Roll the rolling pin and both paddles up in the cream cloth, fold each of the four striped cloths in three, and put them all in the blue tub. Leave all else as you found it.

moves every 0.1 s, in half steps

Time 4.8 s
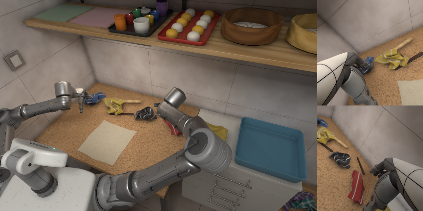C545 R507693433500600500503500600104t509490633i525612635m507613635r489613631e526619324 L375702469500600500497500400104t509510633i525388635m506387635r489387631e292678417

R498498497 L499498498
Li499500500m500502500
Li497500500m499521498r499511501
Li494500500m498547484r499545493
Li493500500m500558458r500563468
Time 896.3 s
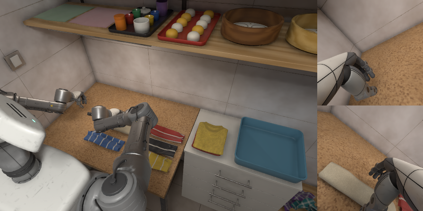C545 R417737460501600503541497591085t510500634i525602635m506601636r489602631e475652389 L357726494501600510493510401022t515468634i526430635m506430635r489456571e297635411

Ri500497501m500499500r500498500
R499502498t501503500i500495500m500495500r500495500
R497506499
R494514501498500501500t501503500
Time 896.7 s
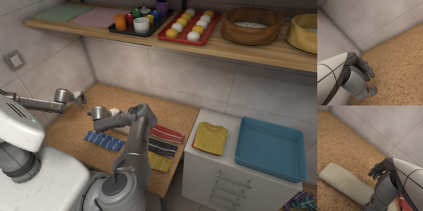C545 R416738460501600502542497591079t511503634i525597635m506598636r489598631e474653388 L357726494501600510493510401022t515468634i526430635m506430635r489456571e297635411

R492520502t500501500i500499500e479530491
R494522501t500506500i500496500m500498499e482538489
R497524499t500501500i500500501m500500499e484538488
R499524498t500501500i500501500m500501500
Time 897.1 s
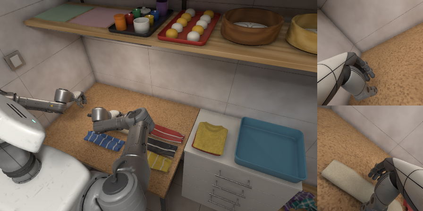C545 R415743461501600501542498591073t511507634i525595635m506596635r489597631e471659387 L357726494501600510493510401022t515468634i526430635m506430635r489456571e297635411

R501526497
R502520499
R501514497
hold
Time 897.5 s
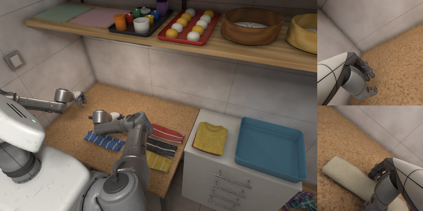C545 R415748462501600501542498591075t511506634i525597635m506597635r489597631e469663385 L357726494501600510493510401022t515468634i526430635m506430635r489456571e297635411

hold
R502498496
hold
R501498497i500498500m500499500r500498500
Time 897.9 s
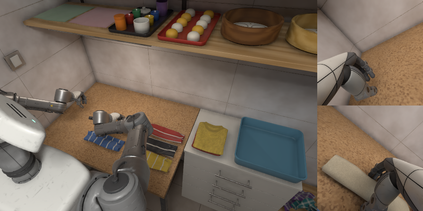C545 R415748461501600501542498591075t511506634i525597635m506597635r489597631e469663385 L357726494501600510493510401022t515468634i526430635m506430635r489456571e297635411

Rt501503500i500495500m500495500r500495500
Ri500494500r500495500
Rt501503500i500495500m500495500r500495500
Rt501503500i500495500m500495500r500495500
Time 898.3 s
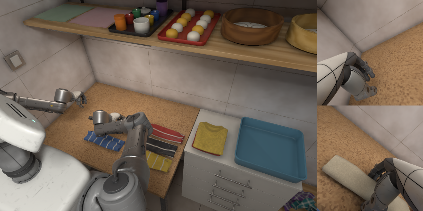C545 R415748461501600501542498591066t512509634i525590635m506592635r489591631e469663385 L357726494501600510493510401022t515468634i526430635m506430635r489456571e297635411

Rt501504500i500495500m500495500r500495500
Ri500495500m500495500r500495500
Rt501504500i500495500m500495500r500495500
Rt501504500i500495500m500495500r500495500
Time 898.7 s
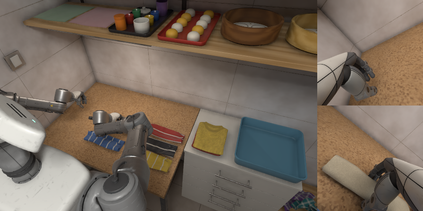C545 R415748461501600501542498591055t512513634i525584635m506585635r489585631e469663385 L357726494501600510493510401022t515468634i526430635m506430635r489456571e297635411

Rt501504500i500495500m500495500r500495500
Rt501504500i500495500m500495500r500495500
Rt501504500i500495500m500495500r500495500
Rt501505500i500495500m500495500r500495500
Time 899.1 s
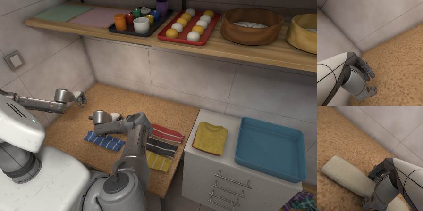C545 R415748462501600502542498591046t513517634i525579635m506580635r489580631e469663385 L357726494501600510493510401022t515468634i526430635m506430635r489456571e297635411

Rt501505500i500495500m500495500r500495500
Rt501505500i500495500m500495500r500495500
Rt501505500i500495500m500495500r500495500
Rt501505500i500494500m500495500r500495500
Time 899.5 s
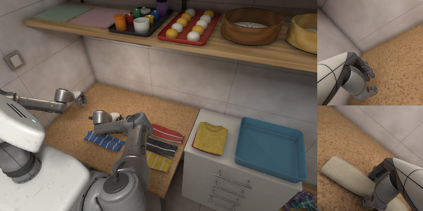C545 R415748462501600502542498591039t513520634i525575636m506575636r489575632e469663385 L357726494501600510493510401022t515468634i526430635m506430635r489456571e297635411

Rt500502500i500494500m500494500r500494500
Ri500493500m500494500r500494500
Ri500492499m500493499r500493499
Ri500491499m500493499r500493499
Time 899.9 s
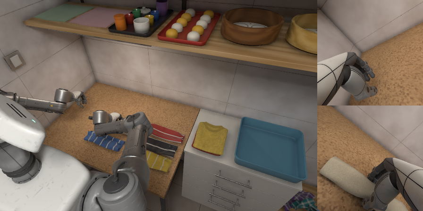C545 R415748462501600502542498591039t513516635i525570636m506571636r489571632e469663385 L357726494501600510493510401022t515468634i526430635m506430635r489456571e297635411

Rt501505499i499491499m500493499r500493499
Ri499497499m500493499r500493499
Rt501506500m500493499r500493499
Rt501506500m500496499r500493499
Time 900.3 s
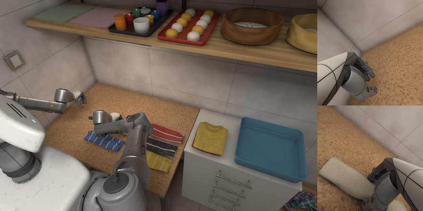C545 R415748462501600502542498591039t512512634i525567636m507566637r489566632e469663385 L357726494501600510493510401022t515468634i526430635m506430635r489456571e297635411

Rt501511499i500494499m500497498r500497499
Rt502517498i499491498m500496497r500496498
Rt502522497i499489497m500494497r500495498
Rt502522498r500496499
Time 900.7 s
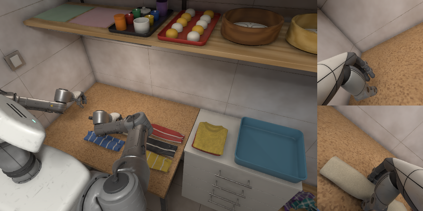C545 R415748461501600501542498591035t513514634i525565636m507565635r489566632e469663385 L357726494501600510493510401022t515468634i526430635m506430635r489456571e297635411

Rt502521498
Rt502518497i499490497m500495499
Rt501517497m500495499r500497499
Rt501517497
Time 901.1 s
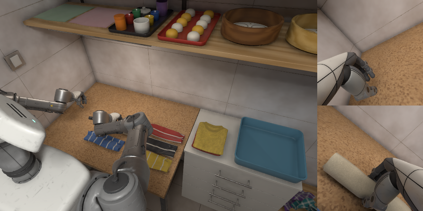C545 R415748461501600501542498591027t513519634i526562635m507562635r489564632e469663385 L357726494501600510493510401022t515468634i526430635m506430635r489456571e297635411

Rt501517497i498490497
Rt502518497m499495498
Rt502518497
Rt502518497i498490497
Rt502518497
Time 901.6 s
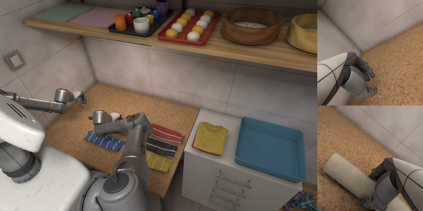C545 R415748461501600502542498591026t513519634i525561635m506562635r488564632e469663385 L357726494501600510493510401022t515468634i526430635m506430635r489456571e297635411

Rt502519497m500495499
Rt502519497i498489497
Rt502519497
Rt502520497m500494498
Rt502520497i498488496
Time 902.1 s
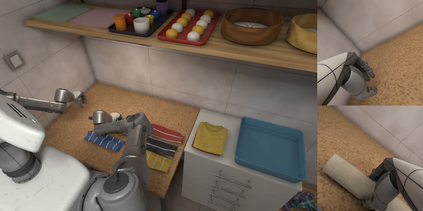C545 R415748461501600502542498591027t513518634i525561636m507561636r488564631e469663385 L357726494501600510493510401022t515468634i526430635m506430635r489456571e297635411

Rt502521497
R502494496t502521496
R502490496t502521496
R501486497t502521496i498488496
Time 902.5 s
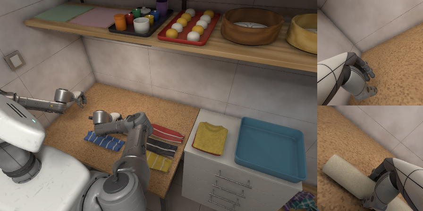C545 R415748461501600502542498591026t513518634i525561636m507560636r488563631e470663385 L357726494501600510493510401022t515468634i526430635m506430635r489456571e297635411

R501484497t502521496
R502482496t502521496
R502480496498500501500t502521496m499494498
R502478496t502521496
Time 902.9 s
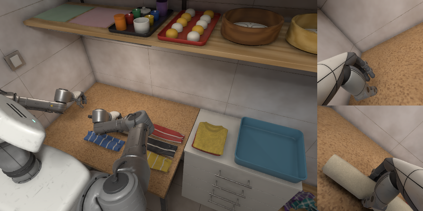C545 R415745461501600501542499591025t513519634i525561636m507559635r488563631e471661386 L357726494501600510493510401022t515468634i526430635m506430635r489456571e297635411

R501478497t502521497
R501478497t502520497m500496498
R500480496t502520497
R501480497t502521496m500496498
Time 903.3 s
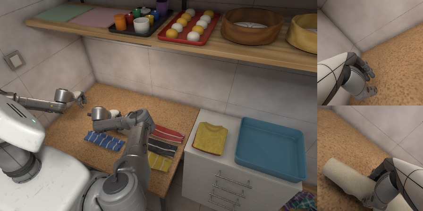C545 R415741461500600501542499591023t514520634i525561636m506558635r489562631e472659387 L357726494501600510493510401022t515468634i526430635m506430635r489456571e297635411

R502482496t502520496i498487496
R502486496t502520496m500496498r500499500
R502488496t502520496
Rt502521496m500495498
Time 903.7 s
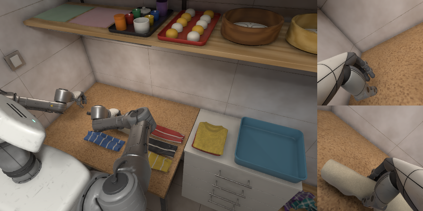C545 R415738461500600501542499591023t514520634i526561637m506558635r489562631e473658387 L357726494501600510493510401022t515468634i526430635m506430635r489456571e297635411

Rt502521496r500499500
Rt502521496
Rt502521496r500498499
Rt502521496
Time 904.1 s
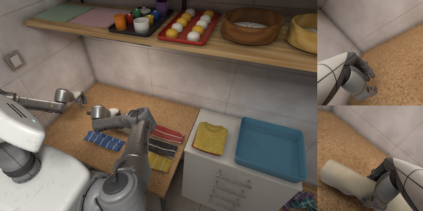C545 R415738461500600501542499591023t514520634i526561637m507557635r489561631e473658387 L357726494501600510493510401022t515468634i526430635m506430635r489456571e297635411

Rt502521496
Rt502521496
Rt502521496
Rt502521496
Rt502521496
Rt502521496
Rt502521496
Rt502521496
Rt502521496
Rt502521496
Rt502521496
Rt502521496
Rt502521496
Rt502521496
Rt502521496
Rt502521496
Rt502521496
Rt502521496
Rt502521496
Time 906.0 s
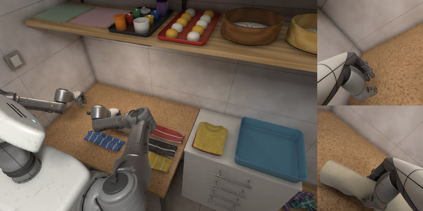C545 R415738461501600501542499591022t514520634i526560636m506557635r489561631e473658387 L357726494501600510493510401022t515468634i526430635m506430635r489456571e297635411

Rt502521496
Rt502521496
Rt502521496
Rt502521496
Rt502521496
Rt502521496
Rt502521496
Rt502521496
Rt502521496
Rt502521496
Rt502521496
Rt502521496
Rt502521496
Rt502521496
Rt502521496
Rt502521496
Rt502521496
Rt502521496
Rt502521496
Rt502521496
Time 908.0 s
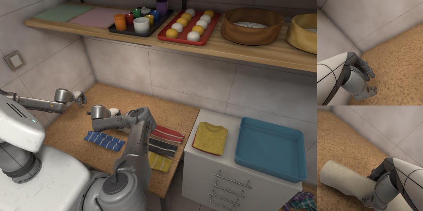C545 R415738461501600501542499591022t514520634i526560636m506557635r489561631e473658387 L357726494501600510493510401022t515468634i526430635m506430635r489456571e297635411

Rt502521496
Rt502521496
Rt502521496
Rt502521496
Rt502521496
Rt502521496
Rt502521496
Rt502521496
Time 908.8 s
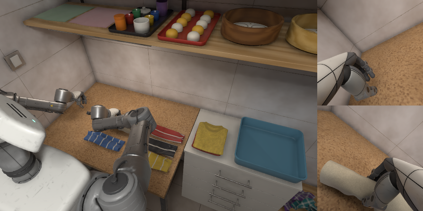C545 R415738461501600501542499591022t514520634i526560636m506556635r489560630e473658387 L357726494501600510493510401022t515468634i526430635m506430635r489456571e297635411

Rt502521496
Rt502521496
Rt502521496
Rt502521496
Rt502521496
Rt502521496
Rt502521496
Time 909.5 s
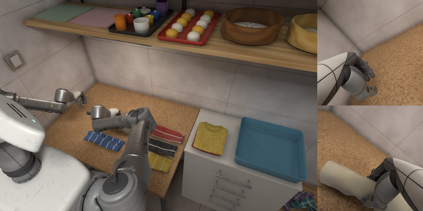C545 R415738461501600501542499591022t514520634i526560636m506556635r489560630e473658387 L357726494501600510493510401022t515468634i526430635m506430635r489456571e297635411

Rt502521496
Rt502521496
Rt502521496
Rt502521496
Rt502521496
Rt502521496
Rt502521496
Rt502521496
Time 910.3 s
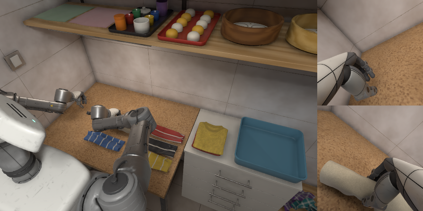C545 R415738461501600501542499591022t514520634i526560636m506556635r489560630e473658387 L357726494501600510493510401022t515468634i526430635m506430635r489456571e297635411

Rt502521496
Rt502521496
Rt502521496
Rt502521496
Rt502521496
Rt502521496
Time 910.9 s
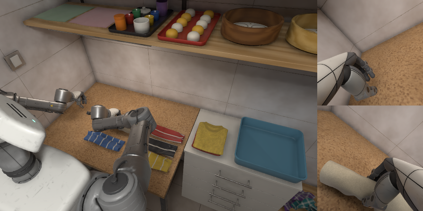C545 R415738461501600501542499591022t514520634i526560636m506556635r489560630e473658387 L357726494501600510493510401022t515468634i526430635m506430635r489456571e297635411

Rt502521496
Rt502521496
Rt502521496
Rt502521496
Rt502521496
Rt502521496
Rt502521496
Rt502521496
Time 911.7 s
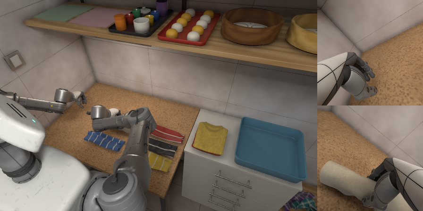C545 R415738461501600501542499591022t514520634i526560636m506556635r489560630e473658387 L357726494501600510493510401022t515468634i526430635m506430635r489456571e297635411

Rt502521496
Rt502521496
Rt502521496
Rt502521496
Rt502521496
Rt502521496
Rt502521496
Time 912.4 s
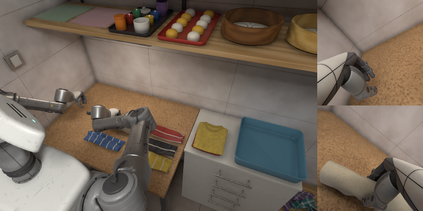C545 R415738461501600501542499591022t514520634i526560636m506556635r489560630e473658387 L357726494501600510493510401022t515468634i526430635m506430635r489456571e297635411

Rt502521496
Rt502521496
Rt502521496
Rt502521496
Rt502521496
Rt502521496
Rt502521496
Rt502521496
Rt502521496
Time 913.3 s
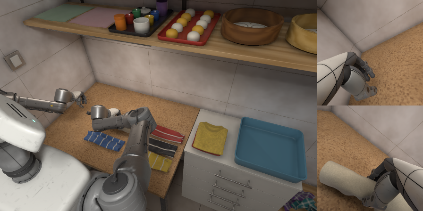C545 R415738461501600501542499591022t514520634i526560636m506556635r489560630e473658387 L357726494501600510493510401022t515468634i526430635m506430635r489456571e297635411

Rt502521496
Rt502521496
Rt502521496
Rt502521496
Rt502521496
Rt502521496
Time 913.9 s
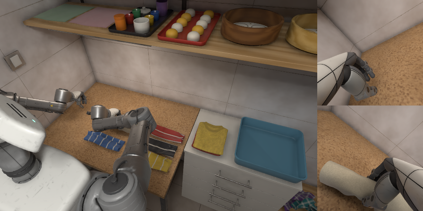C545 R415738461501600501542499591022t514520634i526560636m506556635r489560630e473658387 L357726494501600510493510401022t515468634i526430635m506430635r489456571e297635411

Rt502521496
Rt502521496
Rt502521496
Rt502521496
Rt502521496
Rt502521496
Rt502521496
Rt502521496
Rt502521496
Rt502521496
Rt502521496
Rt502521496
Rt502521496
Rt502521496
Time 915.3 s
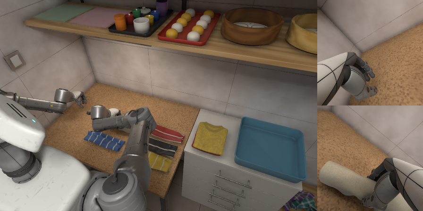C545 R415738461501600501542499591022t514520634i526560636m506556635r489560630e473658387 L357726494501600510493510401022t515468634i526430635m506430635r489456571e297635411

Rt502521496
Rt502521496
R501496497t502521496
R501494497501500502500t502521496
R501490497502500503500t502521496
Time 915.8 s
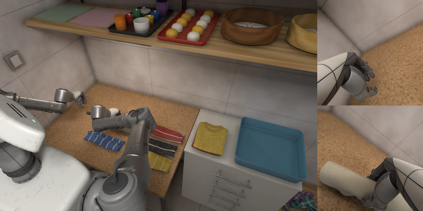C545 R415738461500600501542499591022t514520634i526560636m506556635r489560630e474658387 L357726494501600510493510401022t515468634i526430635m506430635r489456571e297635411

R502486496503500505500t502521496e508492502
R502482496504500507500t502521496
R504480495504500507500t502521496
R504480495504500507500t502521496
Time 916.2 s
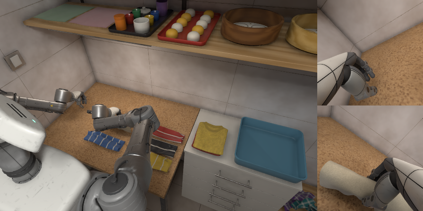C545 R415735461495600504542498591022t514520634i526560636m506556635r489560630e477656388 L357726494501600510493510401022t515468634i526430635m506430635r489456571e297635411

R502480496504500507500t502521496
R502480496505500509500t502521496
R502480496503500510500t502521496
R502480496502500508500t502521496
